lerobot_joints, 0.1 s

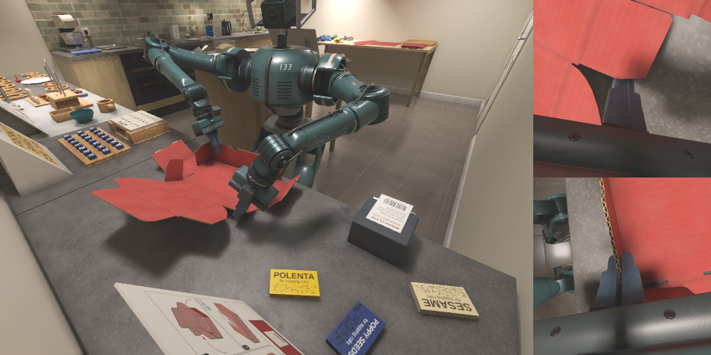R joints 115 42 -120 122 -76 46 -19, 385 -77 57, 5 40 -92, 100 -1 5, 3. L joints 94 36 -103 70 113 -58 28, 614 166 40, 20 -42 -89, 3 91 -42, 0. Torso joints 283. Base. Camera 979 461 480, -71 -40 -58, -49 87 -1
{"right_j1.pos": 114.7, "right_j2.pos": 42.1, "right_j3.pos": -120.4, "right_j4.pos": 121.9, "right_j5.pos": -75.8, "right_j6.pos": 46.4, "right_j7.pos": -19.4, "right_grip.pos": 2, "left_j1.pos": 93.9, "left_j2.pos": 36.1, "left_j3.pos": -103.4, "left_j4.pos": 69.7, "left_j5.pos": 113.5, "left_j6.pos": -57.8, "left_j7.pos": 27.7, "left_grip.pos": 0, "t1.pos": 283.1, "forward.pos": 0.0, "left.pos": 0.0, "turn_left.pos": 0.0}

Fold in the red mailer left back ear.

{"right_j1.pos": 114.8, "right_j2.pos": 42.1, "right_j3.pos": -120.4, "right_j4.pos": 121.8, "right_j5.pos": -76.2, "right_j6.pos": 45.9, "right_j7.pos": -18.8, "right_grip.pos": 0, "left_j1.pos": 96.9, "left_j2.pos": 42.5, "left_j3.pos": -105.9, "left_j4.pos": 83.8, "left_j5.pos": 109.0, "left_j6.pos": -53.9, "left_j7.pos": 36.1, "left_grip.pos": 0, "t1.pos": 282.8, "forward.pos": -0.2, "left.pos": 0.1, "turn_left.pos": 0.0}
